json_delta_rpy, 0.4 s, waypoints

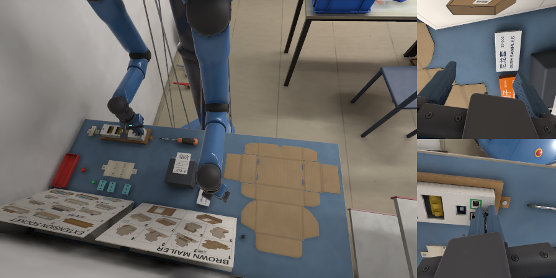R 301 -116 60, 0 0 -100, -60 80 0, 8. L 387 360 107, 0 0 -100, 0 -100 0, 94. Base. Camera 504 496 921, -34 -30 -89, -50 86 -10

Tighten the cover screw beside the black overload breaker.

{"right": {"position": {"x": 0.0, "y": 0.1, "z": -1.2}, "rotation": {"roll": 0.0, "pitch": 0.0, "yaw": 0.4}, "grip": 0.15}, "left": {"position": {"x": 0.2, "y": 0.0, "z": -0.1}}}
